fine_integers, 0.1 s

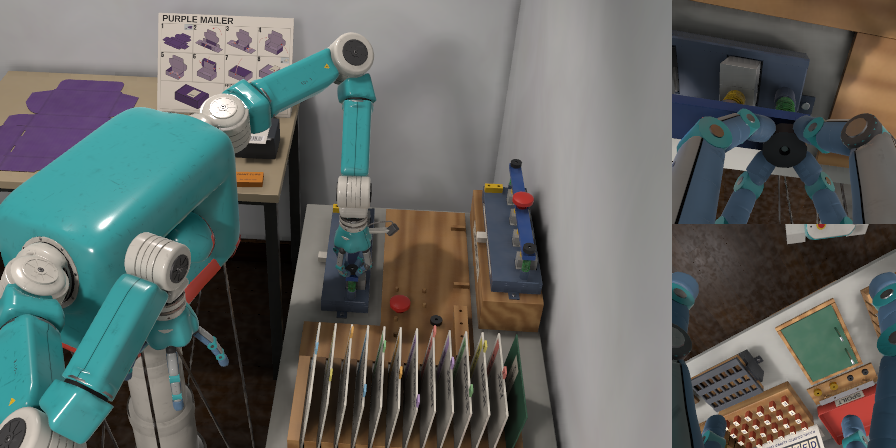R 282 -248 401, 0 0 -100, 79 62 0, 126, tips 0 -73 123, 72 0 123, 0 72 123, -72 0 123. L 283 380 112, 0 1 -100, 97 -22 0, 21, tips 0 18 122, 17 0 122, 0 -17 122, -17 0 122. Base. Camera 896 -935 1388, -35 70 -62, 89 45 1
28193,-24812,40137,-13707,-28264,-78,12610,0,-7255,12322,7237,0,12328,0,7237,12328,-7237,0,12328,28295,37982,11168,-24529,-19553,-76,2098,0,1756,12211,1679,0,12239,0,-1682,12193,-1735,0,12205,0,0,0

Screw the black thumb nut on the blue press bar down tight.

28214,-24828,40126,-13705,-28260,-79,12610,0,-7253,12323,7235,0,12329,0,7235,12329,-7235,0,12329,28360,37980,11247,-28516,-13096,-81,572,0,503,11558,-421,-100,11089,100,118,11243,168,-100,11203,-4,2,1
